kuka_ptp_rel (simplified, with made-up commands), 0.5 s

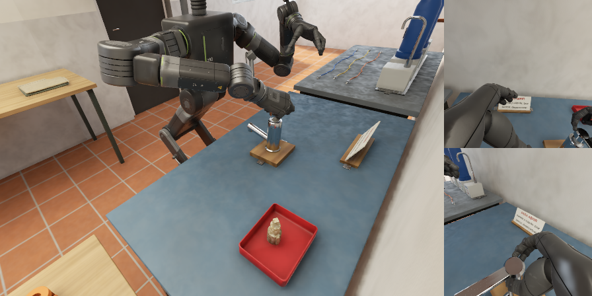R joints 107 58 -114 107 124 -32 12, 455 -132 187, -28 52 -80, 88 47 -1, 34, tips 15 22 124, 24 71 125, 7 71 125, -10 43 56, -22 42 50. L joints 42 32 -8 138 52 -95 76, 421 126 322, 21 -71 -67, -98 -18 -11, 96, tips 15 12 123, 21 -106 124, 4 -106 125, -13 -107 122, -28 -104 102. Torso joints 289. Base. Camera 762 -755 546, -54 59 -60, 77 64 -7

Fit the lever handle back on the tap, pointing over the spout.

R: PTP_REL {A1 -3.36, A2 -1.08, A3 0.53, A4 -2.24, A5 3.16, A6 0.23, A7 -6.34}
R: GRIP(18.6)
L: PTP_REL {A1 -0.55, A2 0.04, A3 0.02, A4 0.01, A5 -0.20, A6 0.36, A7 -0.22}
SET_torso({t1 1.9})
